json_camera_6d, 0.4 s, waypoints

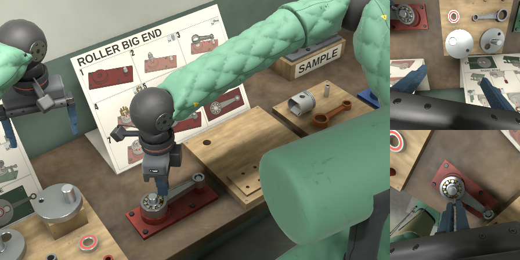R -68 122 1082, 5 76 65, 10 -65 75, 6. L -304 8 1026, 0 75 66, -94 22 -25, 110. Camera 1743, -5 -76 -65
{"right": {"position": [-0.068, 0.122, 1.082], "rotation": [-0.994, -0.030, 0.110, 0.102, -0.653, 0.751], "gripper": 0.006}, "left": {"position": [-0.304, 0.008, 1.026], "rotation": [0.332, 0.619, -0.712, -0.943, 0.218, -0.250], "gripper": 0.110}}

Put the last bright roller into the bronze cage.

{"right": {"position": [-0.069, 0.130, 1.089], "rotation": [-0.994, -0.028, 0.110, 0.101, -0.653, 0.751], "gripper": 0.000}, "left": {"position": [-0.306, 0.009, 1.027], "rotation": [0.331, 0.617, -0.714, -0.944, 0.218, -0.249], "gripper": 0.110}}
